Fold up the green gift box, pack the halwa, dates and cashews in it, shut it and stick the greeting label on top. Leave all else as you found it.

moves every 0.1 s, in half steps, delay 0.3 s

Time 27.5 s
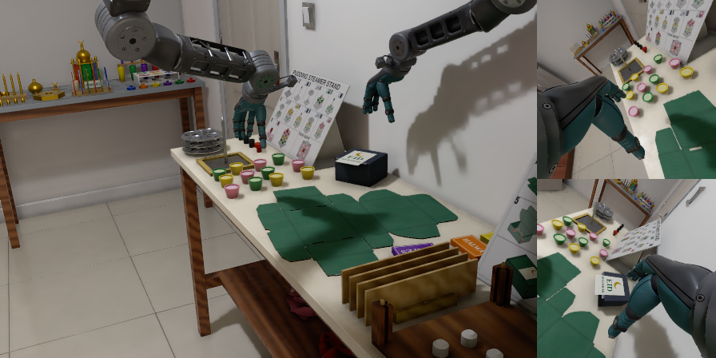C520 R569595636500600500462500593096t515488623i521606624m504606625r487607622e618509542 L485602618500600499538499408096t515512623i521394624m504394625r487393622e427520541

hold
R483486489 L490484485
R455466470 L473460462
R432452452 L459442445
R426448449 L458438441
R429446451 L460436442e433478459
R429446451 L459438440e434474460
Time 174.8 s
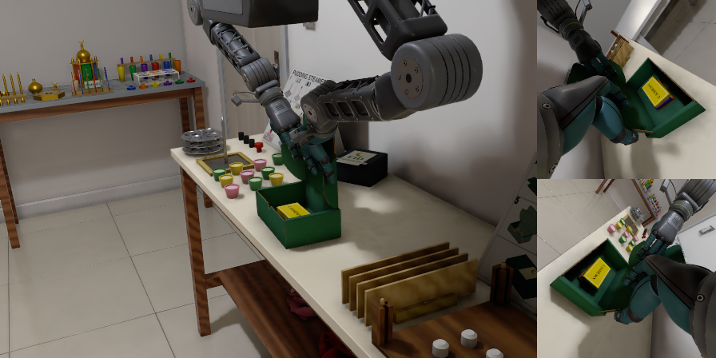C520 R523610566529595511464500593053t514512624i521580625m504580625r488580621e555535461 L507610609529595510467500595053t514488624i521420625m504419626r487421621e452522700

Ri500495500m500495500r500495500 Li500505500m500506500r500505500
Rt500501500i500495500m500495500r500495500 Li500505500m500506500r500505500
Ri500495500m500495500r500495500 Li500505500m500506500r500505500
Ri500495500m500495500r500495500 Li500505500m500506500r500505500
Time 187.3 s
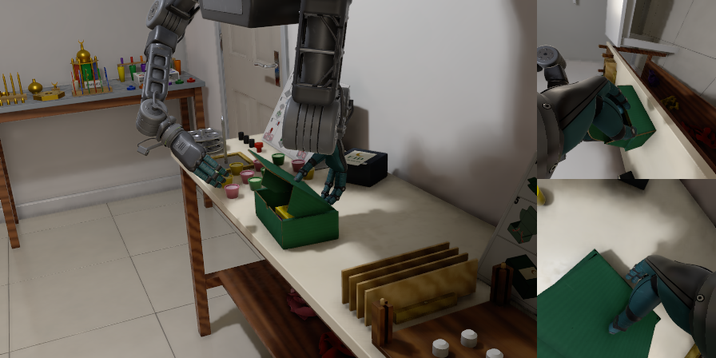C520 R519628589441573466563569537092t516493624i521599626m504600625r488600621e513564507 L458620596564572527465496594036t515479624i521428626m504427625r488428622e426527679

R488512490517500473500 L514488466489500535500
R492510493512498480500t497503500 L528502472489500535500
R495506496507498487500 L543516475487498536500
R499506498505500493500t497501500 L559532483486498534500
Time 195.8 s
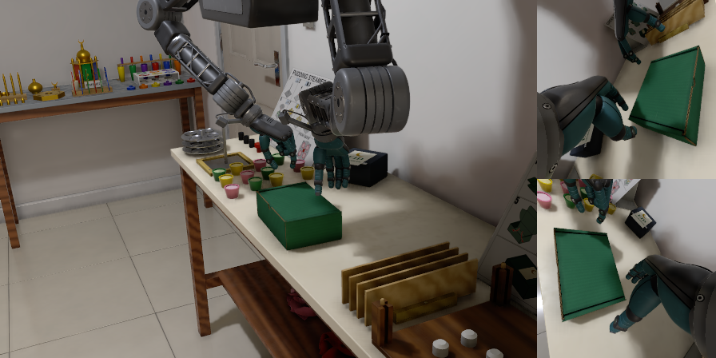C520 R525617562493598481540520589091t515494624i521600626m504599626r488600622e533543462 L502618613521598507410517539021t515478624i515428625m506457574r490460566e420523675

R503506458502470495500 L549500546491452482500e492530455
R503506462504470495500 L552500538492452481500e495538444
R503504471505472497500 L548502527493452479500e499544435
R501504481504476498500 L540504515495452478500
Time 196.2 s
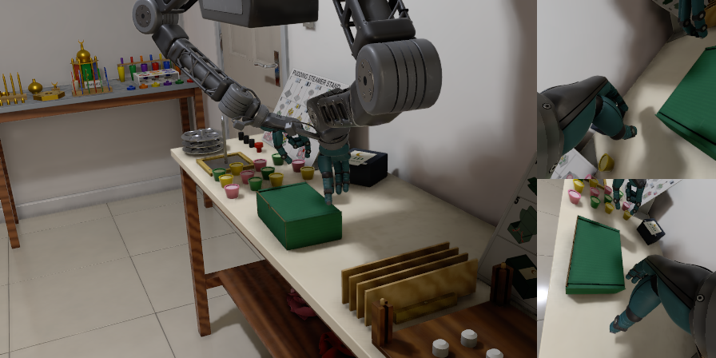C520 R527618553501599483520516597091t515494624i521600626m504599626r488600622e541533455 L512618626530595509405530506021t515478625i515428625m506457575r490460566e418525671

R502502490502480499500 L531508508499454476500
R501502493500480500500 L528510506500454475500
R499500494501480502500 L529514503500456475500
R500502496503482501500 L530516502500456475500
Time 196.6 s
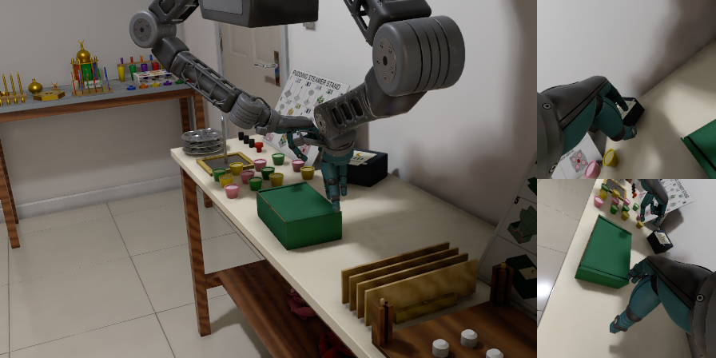C520 R527619547507599487500513599091t515494624i521600626m504599626r488600622e546527451 L522618633540590516414543472021t515479624i515428625m506457575r490460566e418534658

R500502496503482501500 L530518502500454475500
R502502495502482499500 L530520500500454475500
R500500496502480499500 L531522499500454475500
R499502494503480501500 L533522498501454477500e577550448
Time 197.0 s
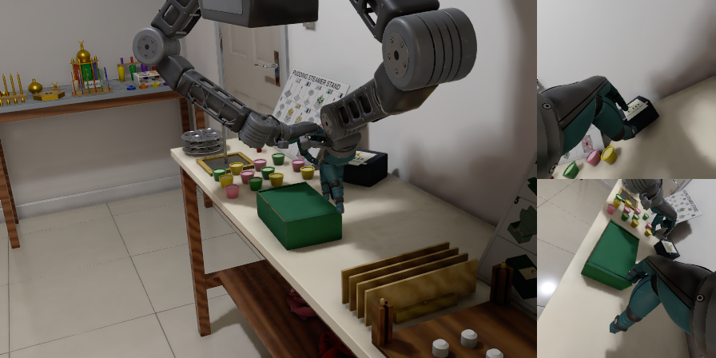C520 R527619546508599489487512598091t515494624i521600626m504599626r488600622e550525451 L529620634548582531436557448021t515479624i515428625m506457575r490460566e423544642

R500502496501484502500 L528518497500462479500e575544472
L515508499501478488500e545524490
R498500501500498500500 L503502501
hold
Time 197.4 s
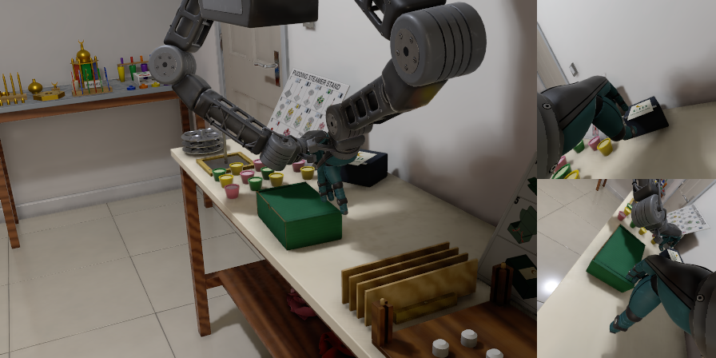C520 R527619545510599492473510596091t515494624i521600626m504599626r488600622e553523452 L535624635549573547468566432021t515479624i515428625m506457575r490460566e436555628

hold
Rt500510500i500491500m500491500r500490500 L513514516t500499500e519510524
Rt500512500i500489500m500489500r500488500 L524528533502502499500t500495500i500504500m500500499r500500499e535518536
Rt500511500i500489500m500489500r500488500 L535526545t500497500i500502500
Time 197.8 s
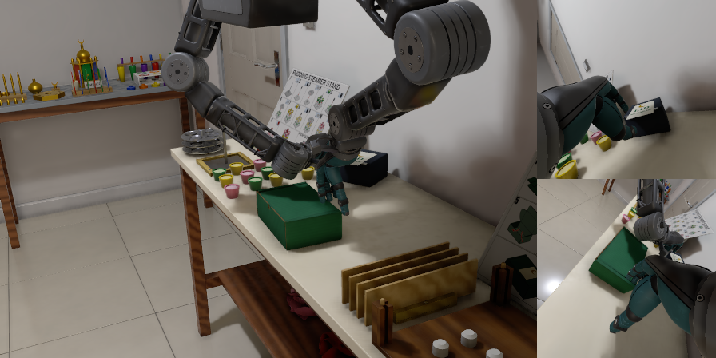C520 R527620545510599492470510595091t515494624i521600626m504599626r488600622e554523452 L537625635548570552478567430021t515479624i515428625m506457575r490460566e442558626

Rt500511500i500490500m500488500r500488500 L531516538502500499500t500496500i500503500
Rt500512500i500489500m500488500r500488500 L526508532t500501500i500499500
Rt500511500i500489500m500488500r500488500 L523502531t500496499i500504499
Rt500510500i500489500m500487500r500488500 L523500531t500501500i500499500m500499501
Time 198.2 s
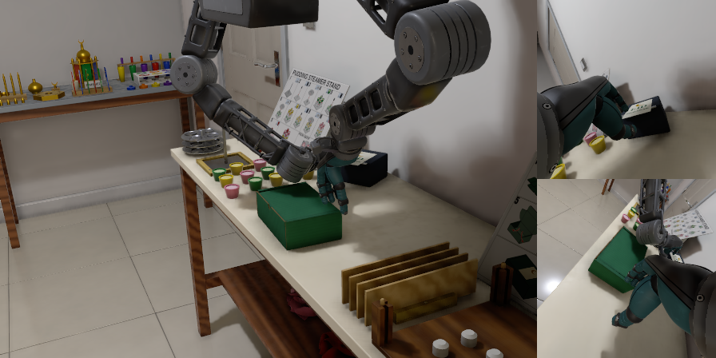C520 R528620545510599492470510595069t515505624i521589626m504589626r488589622e554523452 L541629640549570553478568431017t515475624i515430625m506457574r490460566e447560631

Rt500509500i500489500m500494500r500495500 L520500526t500496500i500504500m500499500
Rt500508500i500494500m500494500r500495500 L516500517t501492499i501508499m500500497r500500497
Rt500503500i500496500 Lt501487497i501513497
Ri500498500 Lt500504501i499497501m500500501r500500501
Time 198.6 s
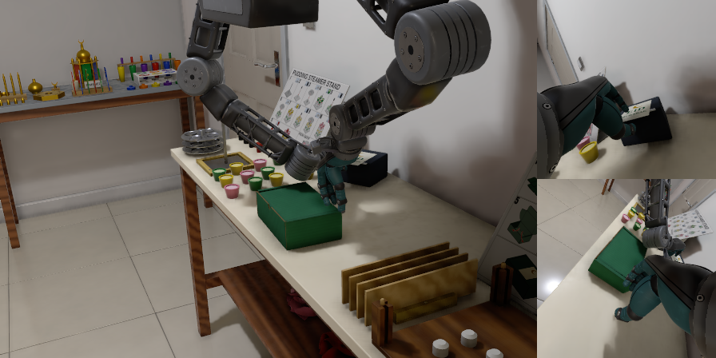C520 R528620545510599492470510595043t515517625i521576626m504574626r488574622e554523452 L546630647549569553478569431014t515473624i515432625m506457574r490460566e451562634

Rt500504499i500496499m500497499
Rt500502500i500499500m500500499 Lt499503502i499498502
hold
Rm500501500 Lt500494500i500506500
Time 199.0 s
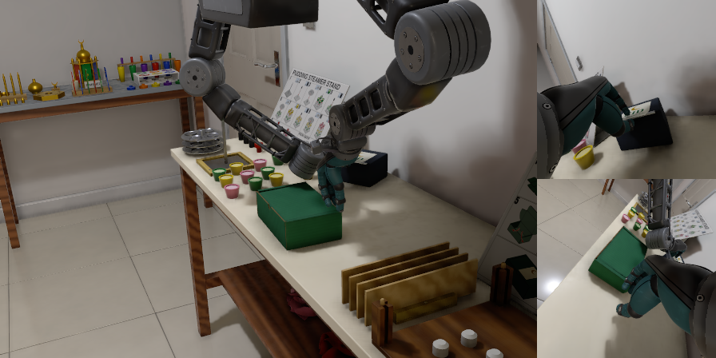C520 R528620545510599492470510595031t515524625i521569626m504569626r488570622e554523452 L548630649549569553478568431001t516465622i516441623m506457571r490460563e452562635

Ri500501500 Lt500494500i501506500
Lt500495500i501505500
Lt500495500i501506500
Lt500495500i500506500
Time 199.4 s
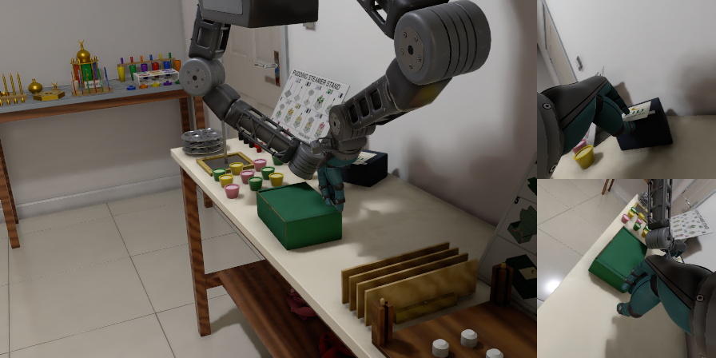C520 R528620545510599492470510595028t515525625i521568626m504568625r488569622e554523452 L548630649549569553478568431008t515470624i515437626m506456574r490460566e452562635

Lt500495500i500505500
Lt500495500i500503500
Lt500494499i500501499
Lt501494498i502509497
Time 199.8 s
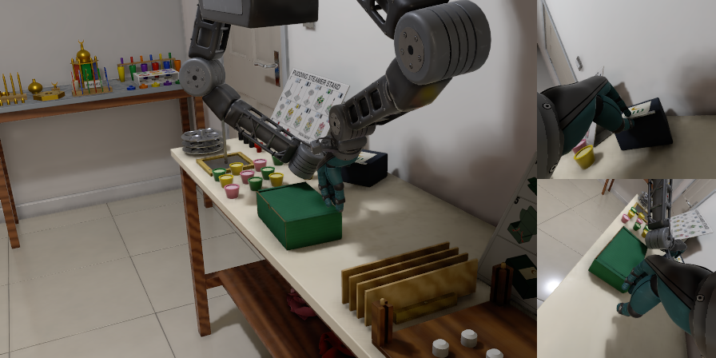C520 R528620545510599492470510595028t515525625i521568626m504568625r488569622e554523452 L548630649549569553478568431000t515464624i516443626m506456574r490460566e452562635

Lt501490496i503515495m500500497r500500497
Lt501487495i503519493
Lm500500497r500500497
Lm500500497r500500497
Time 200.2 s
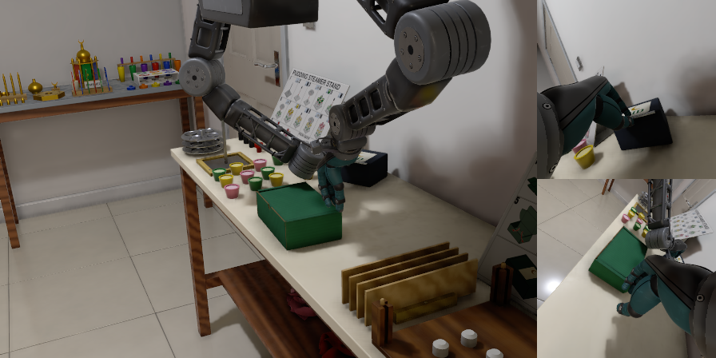C520 R528620545510599492470510595028t515525625i521568626m504568625r488569622e554523452 L548630649549569553478569431000t515460625i516443626m506456574r490460566e452562635

Lt501489496i503516494m500500497
Lm500500497r500500497
Lm500500497r500499497
Lm500500497
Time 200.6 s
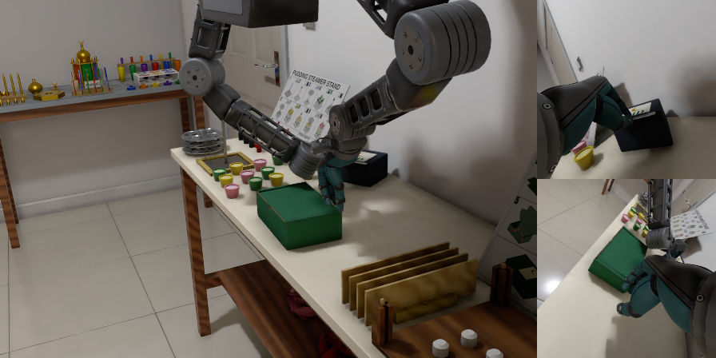C520 R528620545510599492470510595028t515525625i521568626m504568625r488569622e554523452 L549630649549569553478569431000t515459624i516445626m506456571r490460563e452562635

L497504499m500500497r500499497
L495498496
L494490492m500499497r500499498
L489482488
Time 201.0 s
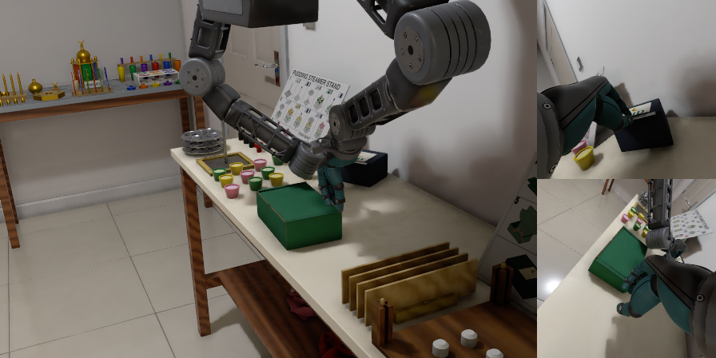C520 R528620545510599492470510595028t515525625i521568626m504568625r488569622e554523452 L548630649549569553478569431000t515458624i517446626m506456567r490459559e452562635

L486476482i502516494r500499499
L487470484t502491497i502513495r500499499
L486464482t501495498i501508497
L483458480t502496499i501506498m500500501r500500501
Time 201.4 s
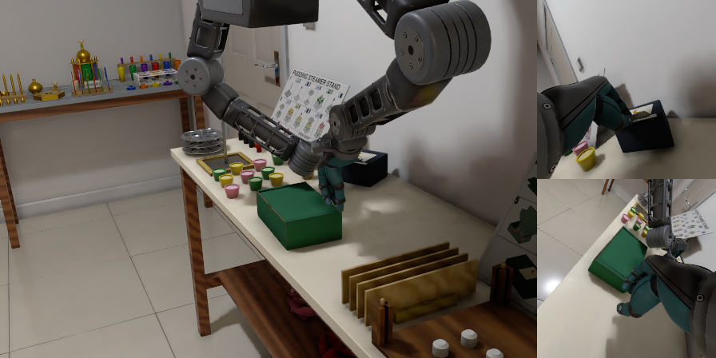C520 R528620545510599492470510595028t515525625i521568626m504568625r488569622e554523452 L547628648549569553478569431000t515458624i517448626m506455563r490458556e450561635

L482452478
L483442477m500500502
L481434476r500500501
L474428468501504497500
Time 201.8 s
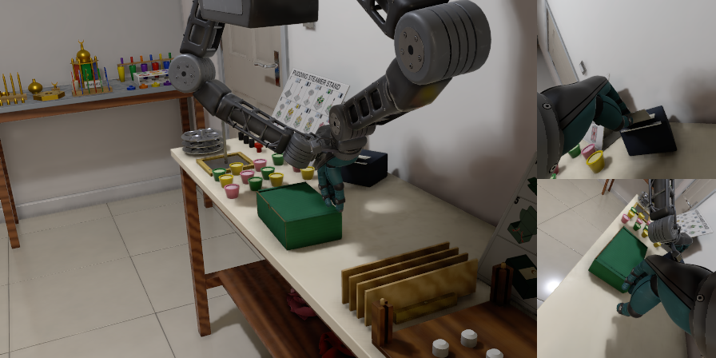C520 R528620545510599492470510595028t515525625i521568626m504568625r488569622e554523452 L544621644548570553478568430000t515459624i517448625m506455563r490457556e444559634

L465430460501508497500
L450456445503518496500t501494498
L438484433504528495500t502493498i502508497
L429500425504532495500t502491497i502510496m500500499r500500499
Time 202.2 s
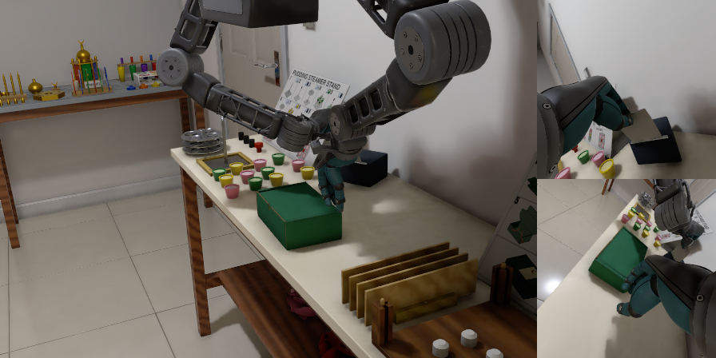C520 R528620545510599492470510595028t515525625i521568626m504568625r488569622e554523452 L540607639549569552478568431000t515459624i517448626m506455565r490457557e437555634

L428502420504530495500t502493498i501508497
L431502417502528495500t501494498i500506498
L433502416502530495500
L437502415503530496500t502495498r500500501
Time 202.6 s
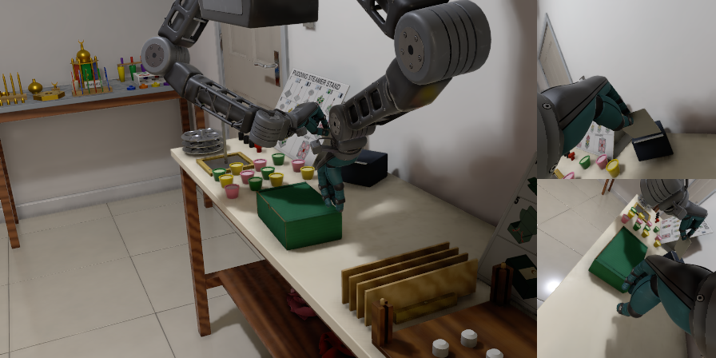C520 R528620545510599492470510595028t515525625i521568626m504568625r488569622e554523452 L531601628558568546469570435000t515459624i517448626m506455565r490457557e427548639

L444502412504530495500t502494498i501508497
L460504408503530496500t502495499i501506498
L475506409501528497500t502494498
L491518423500520500500i501506498m500500501
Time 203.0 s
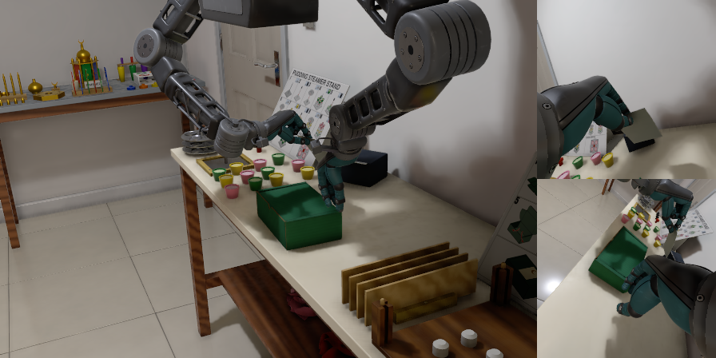C520 R528620545510599492470510595028t515525625i521568626m504568625r488569622e554523452 L515601608569564532458573446000t515459624i516448626m506455564r490457556e423545641

L503530442500508504500t502495498i501506498
L508524469498502505500
hold
L498502501
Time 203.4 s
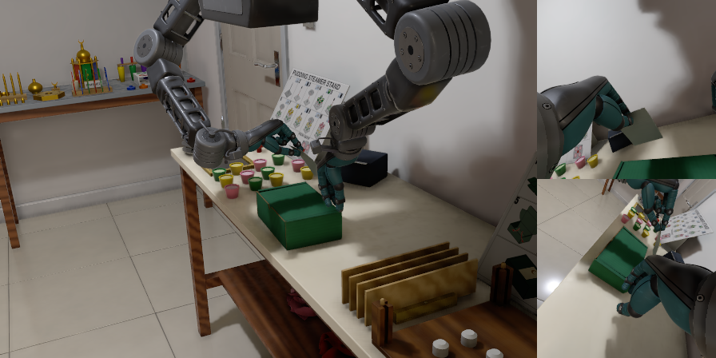C520 R528620545510599492470510595028t515525625i521568626m504568625r488569622e554523452 L509603589575563520450574455000t515459624i517448626m506455564r490457557e424546638

R498500501 L498500501500500500500
hold
L500502500
L492512497
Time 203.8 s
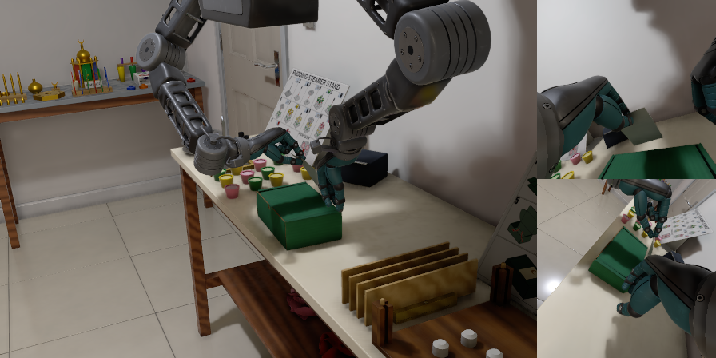C520 R528620545510599492470510595028t515525625i521568626m504568625r488569622e554523452 L510606585574564519448573455000t515459624i517448626m506455565r490457557e426548634

L486524494
L480530492499500503500
L480532492
L477530494498500505500
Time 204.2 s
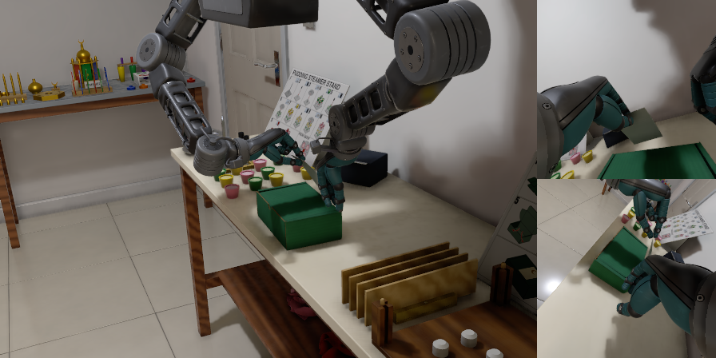C520 R528620545510599492470510595028t515525625i521568626m504568625r488569622e554523452 L510606585574564519448573455000t515459624i517448626m506455565r490457557e426548634

L476528492498500505500
L476526492499500507500
L480528492499500507500
L483528493497500508500
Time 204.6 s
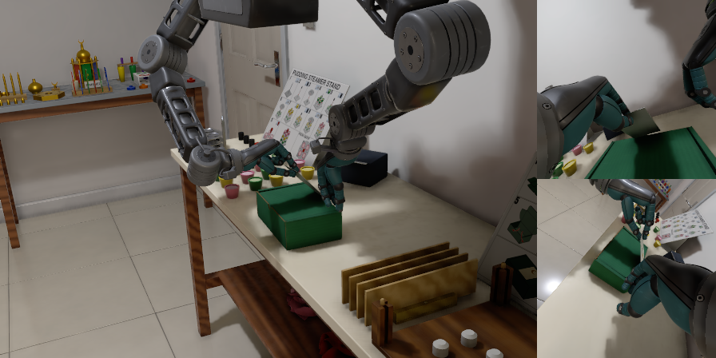C520 R528620545510599492470510595028t515525625i521568626m504568625r488569622e554523452 L506613583573566518447572455000t515459624i517448626m506455565r490457557e427549631

L484530495e501498484
L486528496498500505500e502500483
L489526497
L492524497499500503500
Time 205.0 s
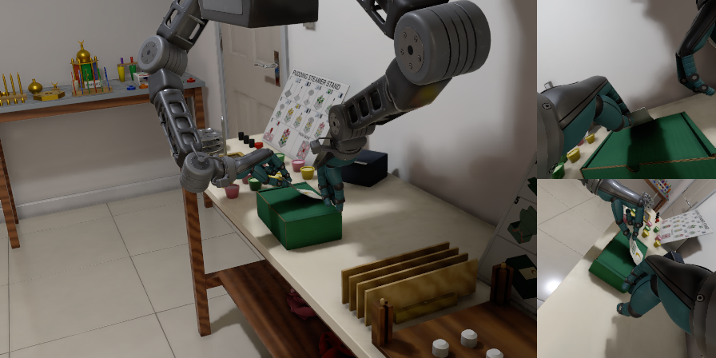C520 R528620545510599492470510595028t515525625i521568626m504568625r488569622e554523452 L501619582570569518444569454000t515459624i517448626m506455565r490457557e428549629

L493522499499500503500
L496514497
hold
hold
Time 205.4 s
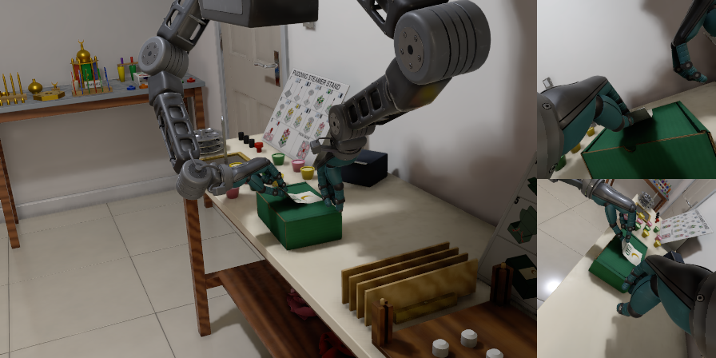C520 R528620545510599492470510595028t515525625i521568626m504568625r488569622e554523452 L499625581568571517442567453000t515459624i517448626m506455565r490457557e429549626

hold
R495502539504498495500 L499500503500502500500
R488502576509498491500 L500500504500504500500
R483504601511498487500 L502500508500506500500
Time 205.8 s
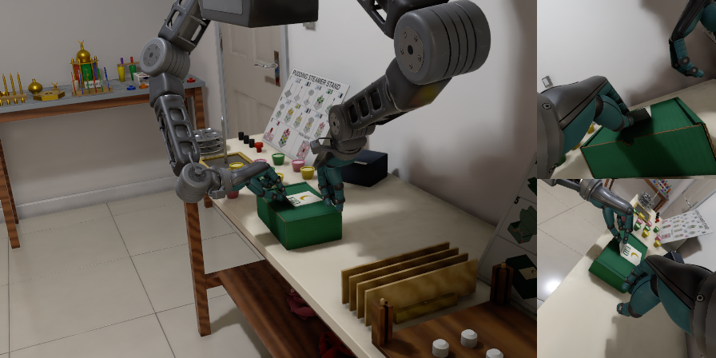C520 R528620545510599492470510595028t515525625i521568626m504568625r488569622e554523452 L498626580568572517441566453000t515459624i517448626m506455565r490457557e430550626

R482508598510498485500 L501500506500506500500
R480512594512498485500e468574555 L502498504500506500500
R476514592513500486500 L500500504500506500500
R475516590511500487500 L501500506500506500500
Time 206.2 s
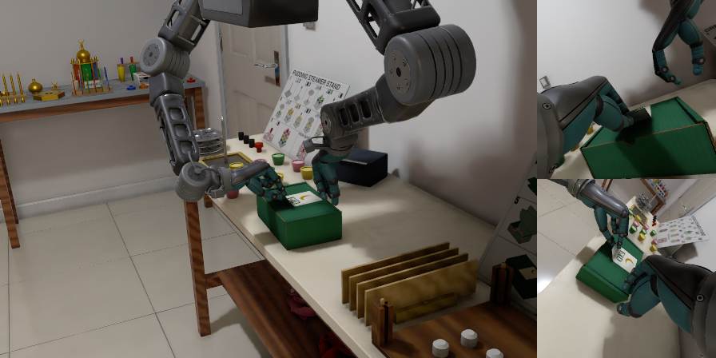C520 R526620555514599496469508595028t515525625i521568626m504568625r488569622e550533457 L498627581568572516440566454000t515459624i517448626m506455565r490457557e429550627

R476518583510498488500 L502500504500504500500
R479522568
R484522547
R492514524
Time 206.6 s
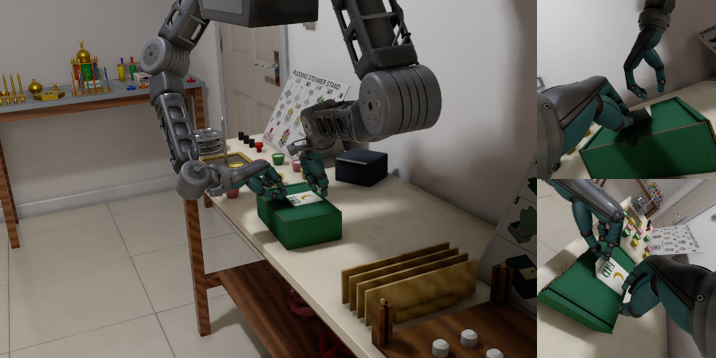C520 R521623577525597505469503595028t515525625i521568626m504568625r488569622e542548469 L498626582569572512438566457000t515459624i517448626m506455565r490457557e429550630

R497506508
hold
hold
R500506500
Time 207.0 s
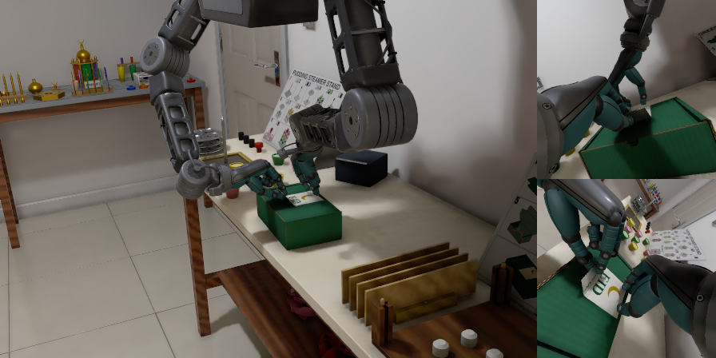C520 R518627588528596508468501595028t515525625i521568626m504568625r488569622e538555478 L499626582569572512438566458000t515459624i517448626m506455565r490457557e429550631

R500514500
R502518499
R501518497
R501514497
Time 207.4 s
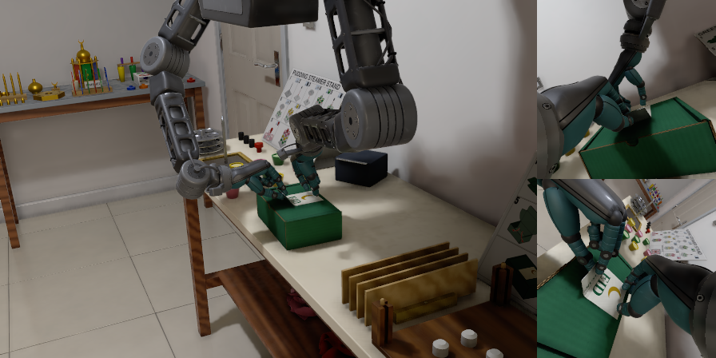C520 R518627588528596508468501595028t515525625i521568626m504568625r488569622e538555478 L499626582569572512438566458000t515459624i517448626m506455565r490457557e429550631

hold
hold
R500500500500500500500i501503501
hold
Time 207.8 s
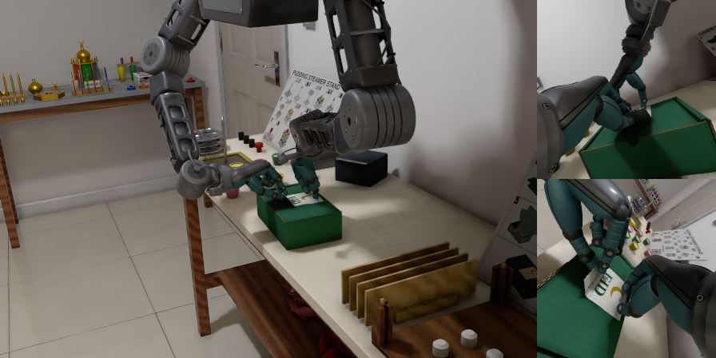C520 R518629588527596509468500595027t515525625i521567625m504568625r488569622e537555479 L499627582569572512438566458000t515459624i517448626m506455565r490457557e429550631

hold
Ri500502500
R500500500
hold
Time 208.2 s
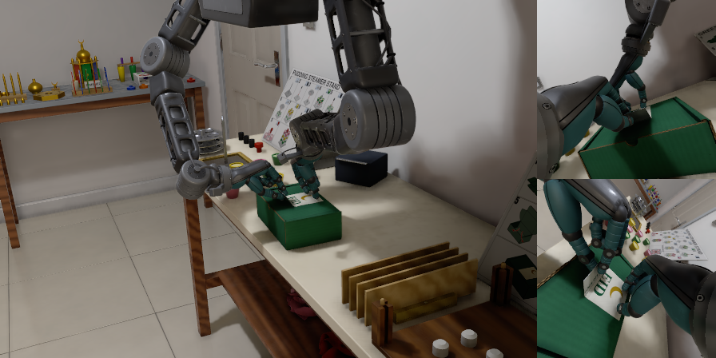C520 R518629588527596509468500595028t515525625i521568625m504568625r488569622e537555479 L499627582569572512438566458000t515460624i517448626m506455565r490457557e429550631

hold
hold
hold
R501508497t500498500i500504501m500502501r500502500 L500498500t501498499i500503499
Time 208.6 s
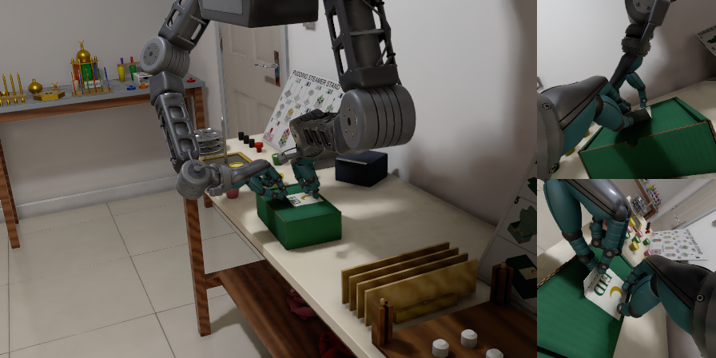C520 R518629588527596509468500595028t515525625i521569625m504568625r488569622e537555479 L499626582569572512438566458000t515459624i517448626m506455565r490457557e429550631

R502514495i500504500m500502500 L500496500t499500500i500501500
R503514494t500498500m500502500 L500496500t500502500i500498500
R503514494499500498500i500505501 L500496500t500504500i499495500
Rt501498500 L500496500t501510500i499488500m500501502r500501502
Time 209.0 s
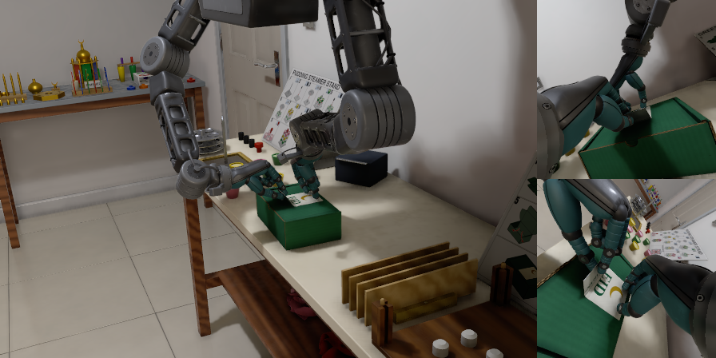C520 R518629588527596509468500595029t515525625i521569625m504569625r488570622e537555479 L499626582569572512438566458000t515460624i517448626m506455565r490457557e429550631

Rt501497500i501505501 L499496498t500513500m500501505r500501505
Ri501505501 Lt501512499i499489499m500501507r500502506
Rt501497500 Lt501509499r500501505
Ri501506501 L496498497m500501503r500501504
